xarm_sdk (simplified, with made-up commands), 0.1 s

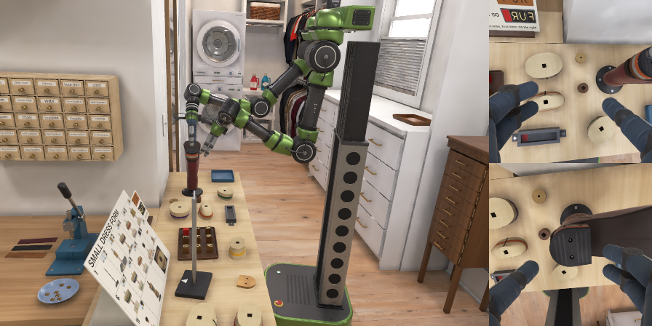R 639 27 285, 0 -1 -100, 19 -98 1, 67, tips 0 -43 145, 12 42 146, -12 42 146. L 542 180 303, 48 -4 -88, 7 -99 8, 67, tips 0 43 145, 12 -42 147, -12 -42 147. Base. Camera 254 1651 770, 7 -94 -33, -99 -9 5
right.set_servo_cartesian([639.3, 26.9, 285.4, 179.6, 0.0, 11.0])
right.set_gripper_position(454)
right.move_thumb(0.0, -42.7, 145.4)
right.move_index(11.5, 41.8, 146.4)
right.move_middle(-11.5, 41.8, 146.4)
left.set_servo_cartesian([542.2, 180.2, 302.6, 174.5, -28.3, 6.6])
left.set_gripper_position(453)
left.move_thumb(0.0, 42.7, 145.3)
left.move_index(11.5, -41.6, 146.5)
left.move_middle(-11.5, -41.6, 146.5)
base.move(0.0, 0.0, 0.0)

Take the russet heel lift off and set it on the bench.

right.set_servo_cartesian([640.3, 27.1, 264.6, 179.5, 0.0, 11.0])
right.set_gripper_position(458)
right.move_thumb(0.0, -42.9, 145.4)
right.move_index(11.5, 42.3, 146.5)
right.move_middle(-11.5, 42.3, 146.5)
left.set_servo_cartesian([542.0, 180.2, 302.6, 174.5, -28.3, 6.5])
left.set_gripper_position(457)
left.move_thumb(0.0, 43.0, 145.3)
left.move_index(11.5, -42.0, 146.6)
left.move_middle(-11.5, -42.0, 146.6)
